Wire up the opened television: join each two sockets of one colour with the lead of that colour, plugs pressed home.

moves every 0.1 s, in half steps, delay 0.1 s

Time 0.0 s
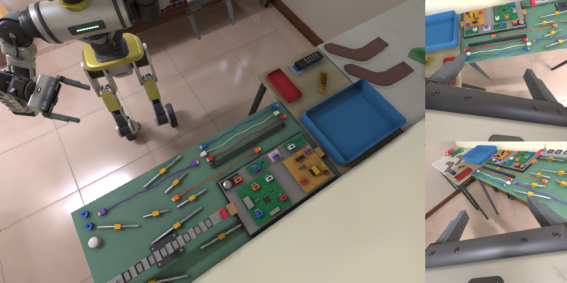C569 R396650341592537493489509401110e310690362 L506624395538567436407528475110e489618495

hold
B501500505
B503500519
B507500537
L502500501 B509500553
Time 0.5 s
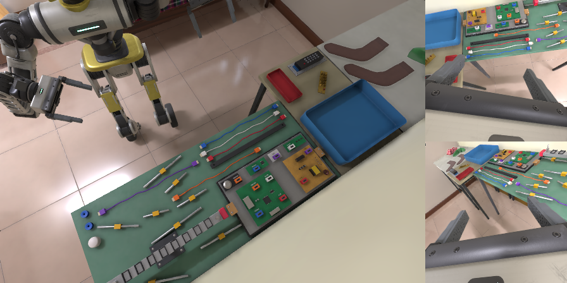C569 R400650340593537496492509401110e311690360 L507624399540567438408528472110e488618497

R503500499 L502500501 B511501562
L501500503 B511501565
R502500501 B511501560
B509500550
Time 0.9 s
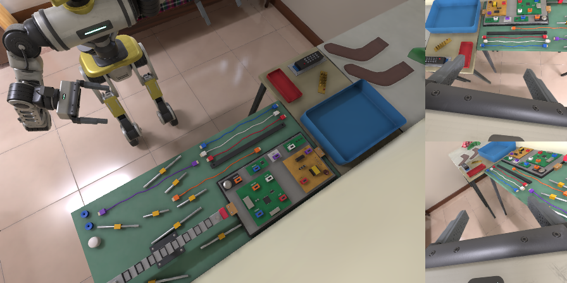C569 R418650341592537513510509401110e327690345 L513624417551567446415528456110e477619510

B506500534
B503500516
R497500501 L498500499 B506500507
L499500497 B515500510
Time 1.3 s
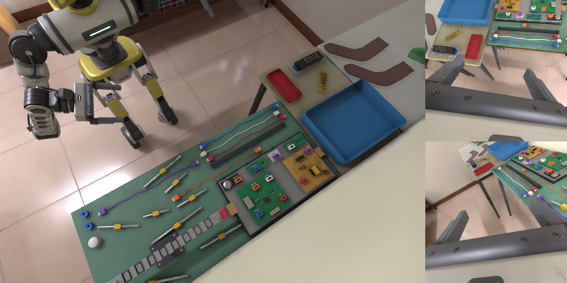C569 R427650342590537521519509402110e338690336 L515624426555567450419528448110e469619517

B528501520
L504502498 B540501530
B549502538
B557502544
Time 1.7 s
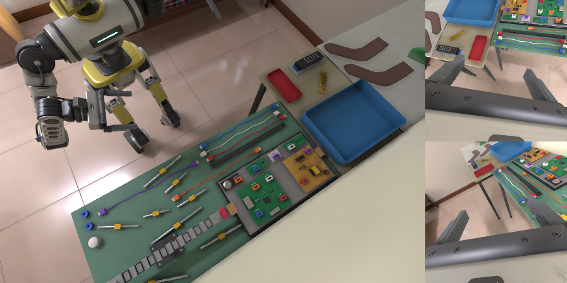C569 R440650335589537527525509404110e349690326 L523624425558567454423528443110e471618513

R503500499 B563503548
B566503550
B566503550
B564503549
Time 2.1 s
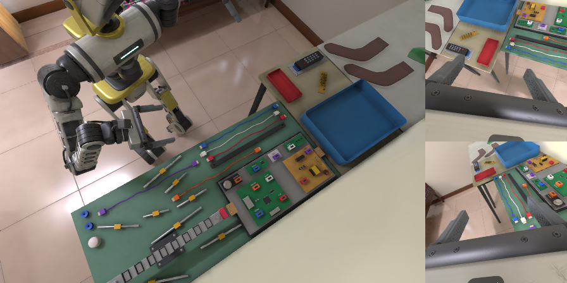C569 R471650322584537539539509408110e380690302 L539624423564567463432528433110e475618504

L499500502 B560503546
B554502542
B545501535
B535501527
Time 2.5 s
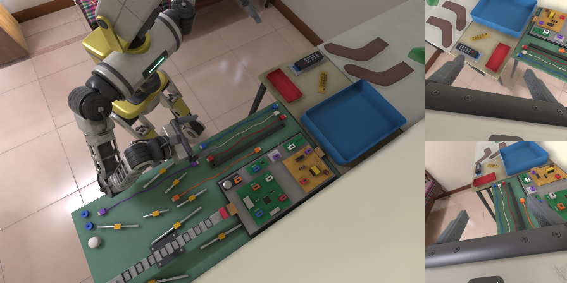C569 R500650316578537550551509414110e414690282 L555624425568567472441528424110e480619495

B523501518
R497498501 B511500509
R496498500 L498498499
hold
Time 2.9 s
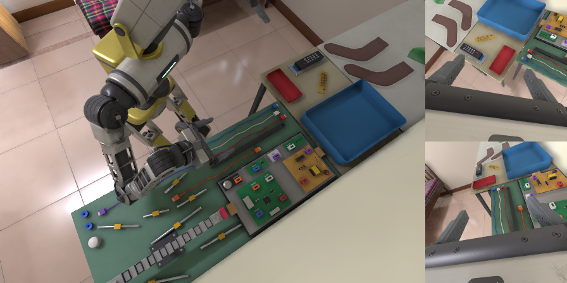C569 R510650314576537554555509417110e430690275 L560624426570567475445528422110e483618492

hold
hold
hold
R498506499496500507460 L504510489509506501460
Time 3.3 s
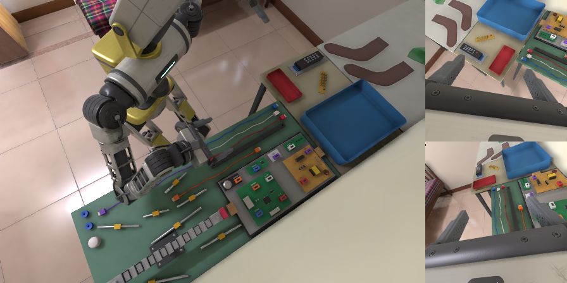C569 R510650314576537553554509417110e429690276 L559624425570567475445528422110e483618492

R498514499490500517460 L510524478518514501460
R498522499482498527460 L517540464528522503460
R496528500478498533460 L520548454535528504460
R494532499475498539460 L524554447541532506460
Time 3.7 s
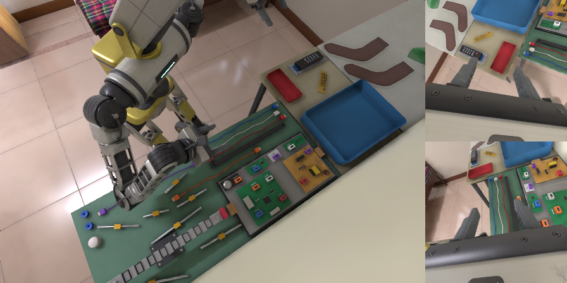C569 R509653314569552550554509416050e432685271 L562630420566572478436539434053e490617491

R494534499474498540488e548440461 L525556445542532504485
R496528500479500532500e535446467 L519544456533526503500
R497518498485500521500e522458478 L514532473522518502500
R497512498488500516500e516464481 L508524482518514501500
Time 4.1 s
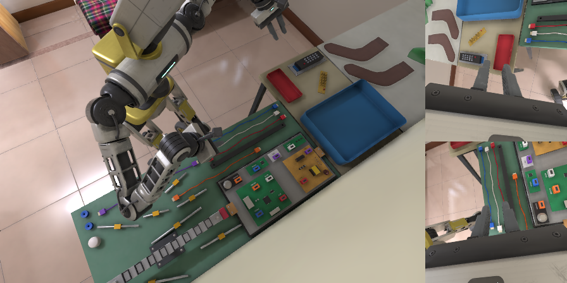C569 R508660314553575539552508415023e441673263 L567640410560579485423550461023e515622484

R498512499488498516500e516466484 L508522479517512503500e600616424
R498516499489498519500e519468488 L511524474517514503500e574576430
R496522500485498526500e529456487 L516534465527520502500e551532444
R493530500477498535500e542440488 L520548451537528503500e553512441
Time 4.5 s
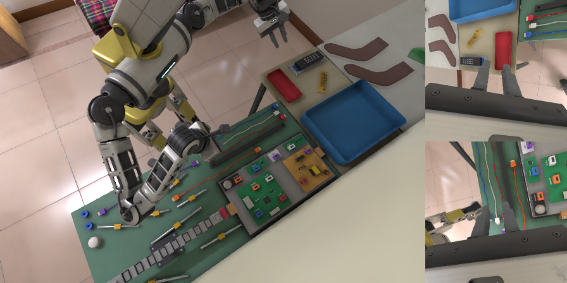C569 R508663313541585533552507415023e445666260 L569645405557582489419553476023e533641472

R497534498471500541500e553432492 L525558443544534505500e549502436
R494536499473500542500e556434500 L525560443545536503500e541496438
R493536500473498542500e556438507 L524560444545534503500e539490442
R494536499472498544500e558442516 L526560444544534505500e537484441
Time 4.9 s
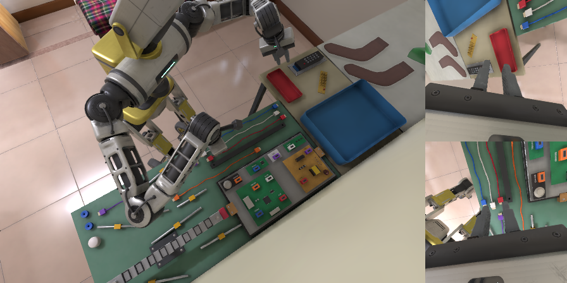C569 R506670313514598514550506414023e455653258 L574657394553585502416553513023e543642459

R494536499472498544500e558444523 L526560444544536505500e534478439
R494536499472498544500e558448527 L525560443544536505500e530474434
R494536499471498541500e557452534 L524560444544534505500e528470428
R494536499471498541500e557458541 L524560444544534505500e524468419
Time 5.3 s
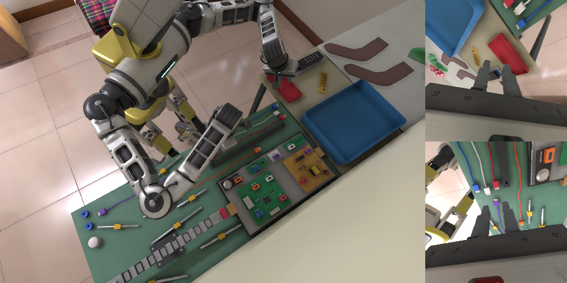C569 R505678313482598493550503414023e467641262 L579670381553583517423539550023e551638445

R493536500473498542500e558464548 L524560444544536505500e521466417
R494538499473498542500e558470555 L524560444544536505500e515480411
R494548499474498540500e556482559 L524566447542532504500
R494558499476498537500e551494563 L522574450539530505500
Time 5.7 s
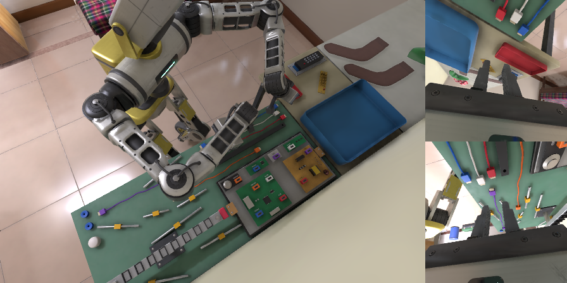C569 R504686313453584473551501414023e480633273 L585682369556577530438515577023e555632427

R496568500483500525500e540500554 L516582465527522505500
R500572500e527502537 L507584481512512503500
R500564500499500502500e518500525 L501574494504504500500
R500548500e512498519 L498556499
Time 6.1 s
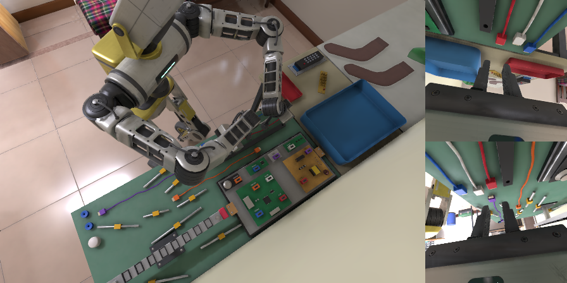C569 R503700313441573465551500414023e488632284 L588699363558573535448500586023e555638414

R500526500e507498511 L499532502
R500510500
hold
L498500499
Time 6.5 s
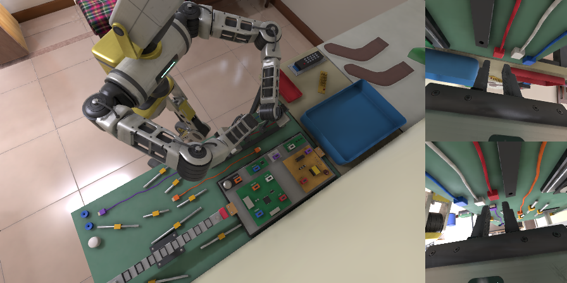C569 R503705312441573465551500414023e490632286 L588705363559573535448500586023e555642412

hold
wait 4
R499510502 L500512500500502500500
R499522502 L498522499
R499524502 L498524499
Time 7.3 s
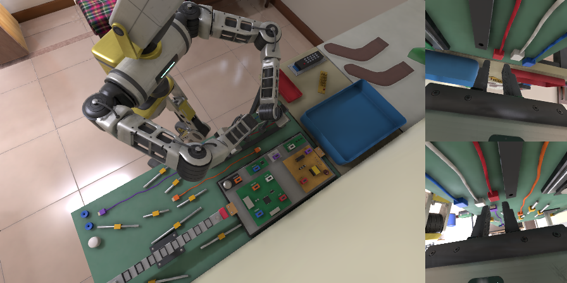C569 R503707313441573465551500414023e490633286 L587707363559573535449500586023e555643412

R500520500500498500500 L500520500
R500518500 L499518502
R500516500 L500516500499500502500
L500510500
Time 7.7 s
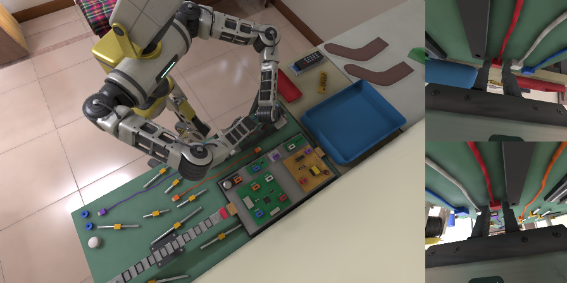C569 R503711313442573465552500414023e490636287 L587711363559573535449500586023e554645412

hold
hold
R500500500500500500477 L500500500500500500476
hold
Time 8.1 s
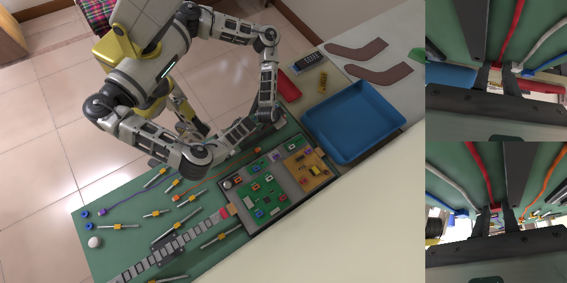C569 R503712313442573465552500414023e490636288 L587712363558574535449500586022e554645412

hold
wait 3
R500482500 L500480500
R503462499499502497500 L501462498497498501500
R517448491495512485500 L505448484486490504500
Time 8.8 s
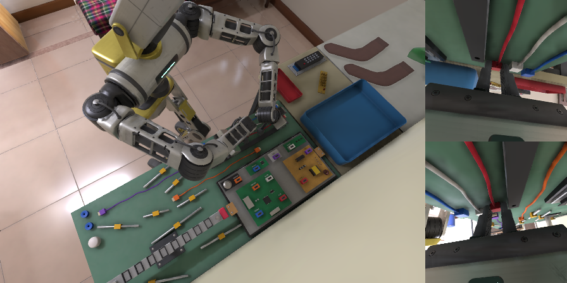C569 R503711313441573465552500414018e490636287 L587711363558573535449500586017e554645412

R531444483493520473500 L506446471474480505500
R542444476492528463500 L507444460464472509500
R547446475489530459500 L509446454459470511500
R550446474488532458500 L510446452457470510500
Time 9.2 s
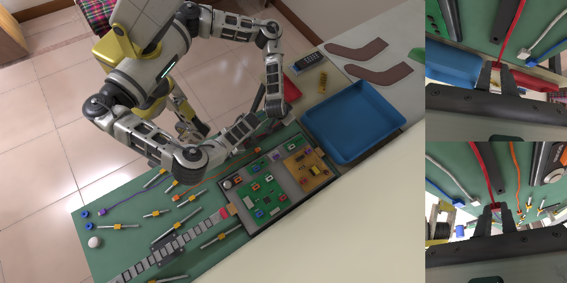C569 R509699310451581469539488409018e487626282 L588699358551581528438512578017e555640413

R550446474488532458500 L510448452457470510500
R549450473489530456500 L510450452458470512500
R552454470489530456500 L509454450458470512500
R557458471489532456500 L511458446457470510500
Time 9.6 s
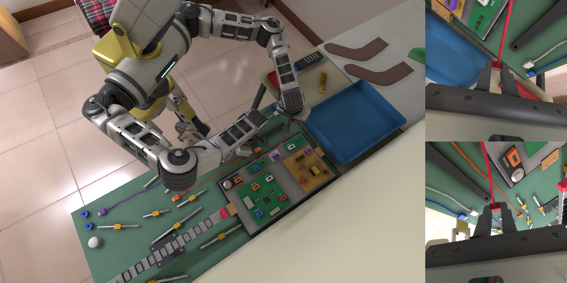C569 R519688304471591470511472405018e481616277 L590688348540591512421527556017e555637412

R558462469490532457500 L510464443457468510500
R561470467490530457500 L511470442459470511500
R565476464489530456500e494478503 L511476439459470511500
R568484463488532458500 L513482435457470510500
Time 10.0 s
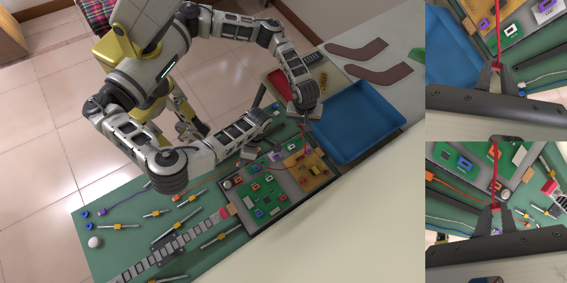C569 R532680297494594468479467408018e478610275 L593680336532594491409533526017e555637410

R572490461488532458500 L513488431456470511500
R575498459489530456500 L515494428456470511500
R579502456489530456500 L512502424457468510500
R581506457489530456500 L513506422457468510500
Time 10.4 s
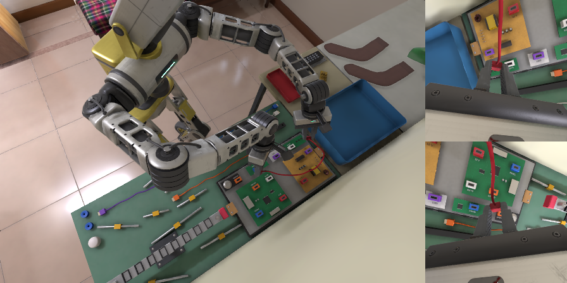C569 R549678288517589457445473421018e480610278 L596677319529589466404527491017e554641404

R581512457489530456500 L516508421457470510500
R577526460489530456500 L516518426457470510500
R568546463489530459500 L513532431459470511500
R545566475492524467500 L509552450465474507500
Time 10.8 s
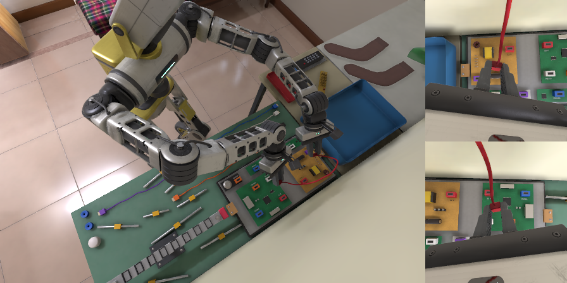C569 R564680280531579447425486436018e484614282 L599679305532580449407515466017e552646398

R523578488493516477500 L507566469474480505500
R509570496495510485500 L502564485482488503500
R504550500497506489500 L501546494487492502500
R500526500499504495500 L498524499
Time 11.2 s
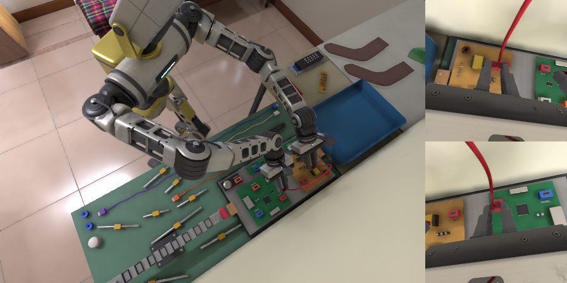C569 R571694277537569438415498447018e489626286 L600692297537570438413502450018e549655396

hold
hold
hold
hold
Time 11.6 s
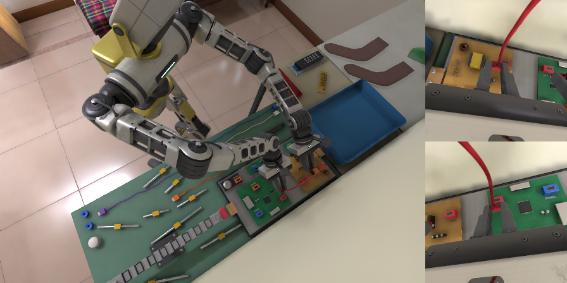C569 R571698277538568437414500449018e490628287 L600695297538568437414500449018e548657397

hold
hold
R504500489
R510502478
R515504471502500501500
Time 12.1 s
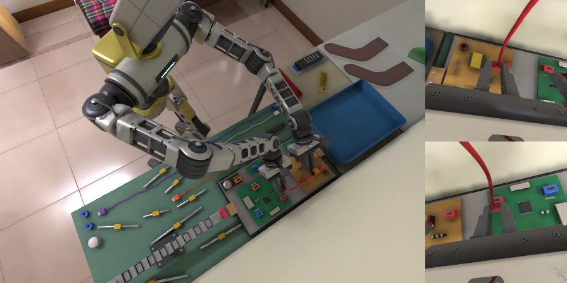C569 R571698276538568437414500449018e490628287 L600695297538568437414500449018e548657397

R515504474
R509506484
R505512496
R501514498
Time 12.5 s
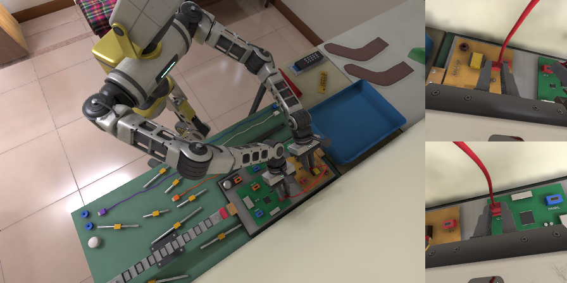C569 R574699271537569438414500449018e490631287 L600695297538568437414501449018e548657397

R499516497501500503500
R495516497
R495516497502502504500
R495520497
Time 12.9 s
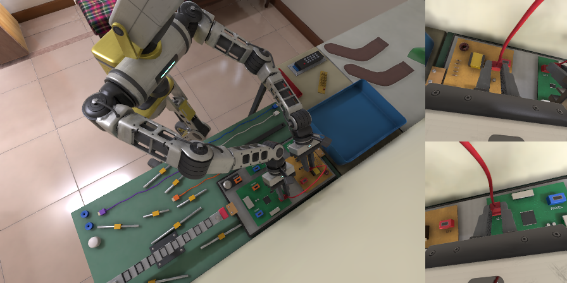C569 R574701271537569438414500448018e490633288 L600694297538568437414501449018e548657397

R496522500
R499522502503498502500
R500522504506498501500
R500522504
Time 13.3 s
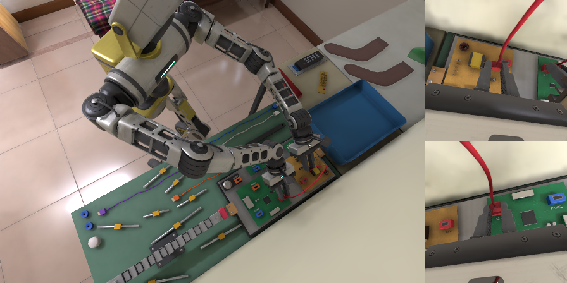C569 R574701271537569437414499449018e491633288 L600694297538568437414501449018e548657397

R498526503505500503500
R495534501506500506500 L503502499
R493538500
R493536500506500506500
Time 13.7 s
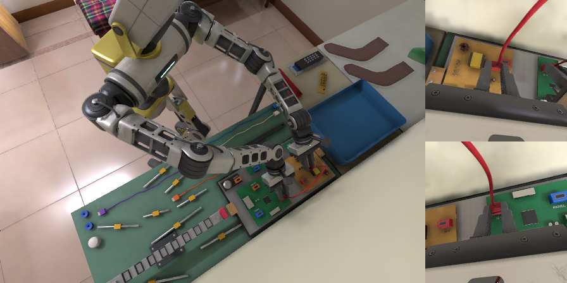C569 R574702271537569438414500449018e491634288 L600694297538568437414501449018e548657396

hold
R496524500504500505500e501502503
R497508501503500502500
R498502499502500501500
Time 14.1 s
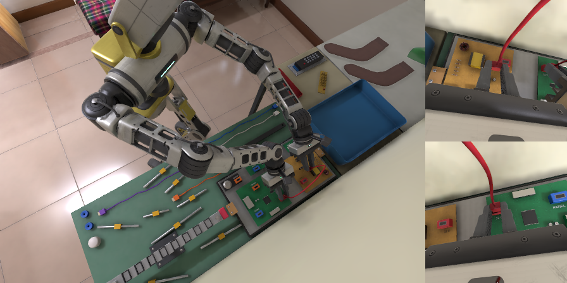C569 R574702271538568437414500448018e491634288 L600694297538568437414501449018e548657397

R498496499500500500500
hold
hold
R500496500500502500510
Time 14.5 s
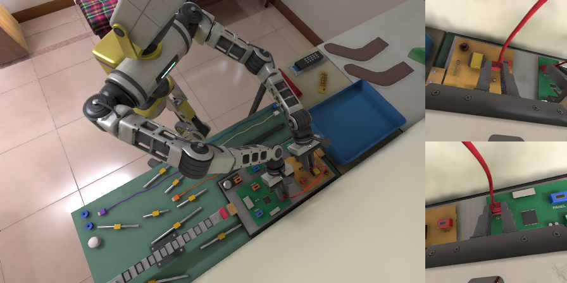C569 R574702271538569438415500448018e491633288 L600695297538568437414500449018e548657397

R500496500500502500509
R500496500
hold
R498498503 L498502499
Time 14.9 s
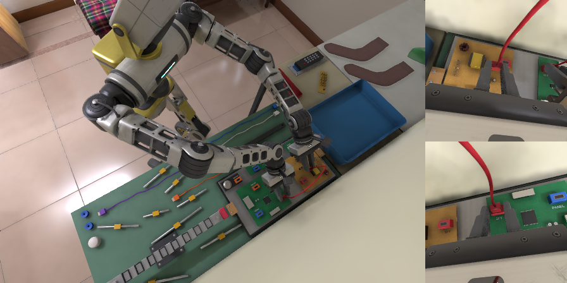C569 R574702271537569438414500449027e491632288 L600694297538568437414501449018e548657397

R491490516 L493504496
R478478529 L486508492
R461464535 L481510489
R448454532 L478512487
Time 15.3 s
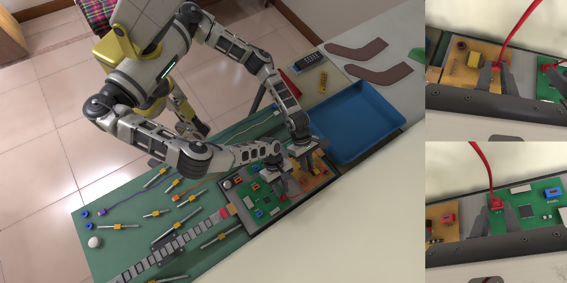C569 R571699275537569438414500449027e490630287 L598696296538568437414500449018e548658396

R450458522 L479510488
R461470512 L483508490
R478484506 L491506495
hold
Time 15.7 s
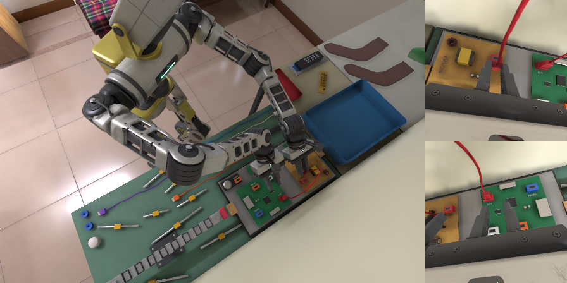C569 R561690279538568438414500449027e485619281 L594698293538568437414501449018e547659395

L500502500499500502500
R500502500
hold
hold
hold
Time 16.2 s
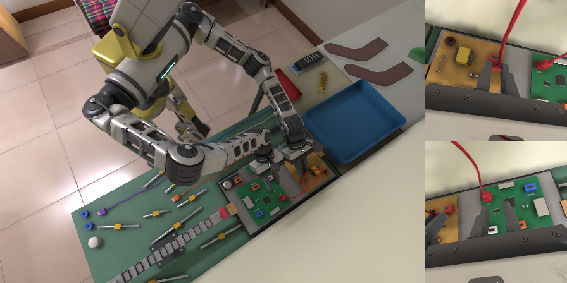C569 R561690279537569438414500449027e485619281 L594698293537568437414500449018e547660395

L508500491
L514500480
L516500472501500498500
L516502472
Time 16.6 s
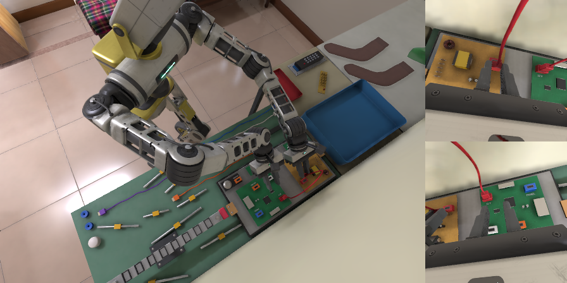C569 R561691279537569438414500449027e485619281 L597698290537568437414500449018e545658390

L511506481
L507512492
L504514500500498500500
L502518504502498501500
